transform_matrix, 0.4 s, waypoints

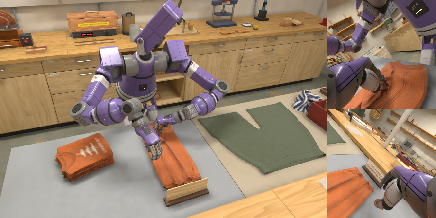R 597 -105 948, 10 4 -99, 92 38 11, 37, tips 15 21 124, 21 73 125, 4 73 125, -12 73 122. L 333 5 831, -12 -31 -94, 35 88 -34, 0, tips 16 -40 125, 22 -52 126, 4 -47 125, -12 -47 122. Base. Camera 1309 -327 1721, -76 28 -58, 33 94 2
right matrix: -0.383 0.918 0.101 0.597 0.924 0.381 0.041 -0.105 -0.001 0.109 -0.994 0.948; gripper: 0.037; thumb: 0.015 0.021 0.124; index: 0.021 0.073 0.125; middle: 0.004 0.073 0.125; ring: -0.012 0.073 0.122
left matrix: -0.930 0.347 -0.125 0.333 0.368 0.876 -0.311 0.005 0.001 -0.335 -0.942 0.831; gripper: 0.000; thumb: 0.016 -0.040 0.125; index: 0.022 -0.052 0.126; middle: 0.004 -0.047 0.125; ring: -0.012 -0.047 0.122
base: 0.000 0.000 0.000

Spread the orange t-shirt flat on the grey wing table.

left matrix: -0.930 0.352 -0.108 0.334 0.368 0.886 -0.281 0.008 -0.003 -0.301 -0.953 0.831; thumb: 0.017 -0.043 0.121; index: 0.021 -0.054 0.124; middle: 0.004 -0.060 0.125; ring: -0.013 -0.062 0.123
